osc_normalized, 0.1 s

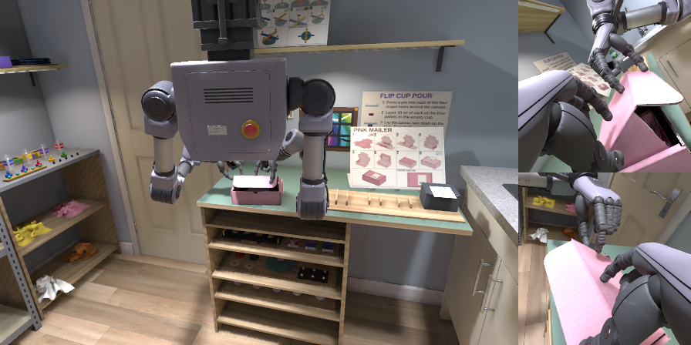R 370 -38 947, -12 26 -96, 73 68 10, 51, tips 15 2 124, 25 92 125, 5 43 74, -11 40 66, -27 37 59. L 427 95 939, 3 -51 -86, -7 86 -51, 24, tips 15 -19 125, 23 -73 126, 5 -43 74, -11 -40 66, -27 -37 60. Base. Camera -882 -158 1448, 93 11 -36, 10 -99 -4

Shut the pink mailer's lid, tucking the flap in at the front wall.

[0.000, 0.000, 0.000, 0.000, 0.000, 0.000, -0.06, 0.000, 0.000, 0.000, 0.000, 0.000, 0.000, 0.000, 0.000, 0.000, 0.000, 0.000, 0.000, 0.000, 0.000, 0.000, 0.079, -0.061, 0.009, 0.021, 0.046, -0.056, 0.58, 0.000, 0.014, 0.000, -0.002, 0.024, 0.000, 0.000, 0.000, 0.000, 0.000, 0.000, 0.000, 0.000, 0.000, 0.000, 0.000, 0.000, 0.000]
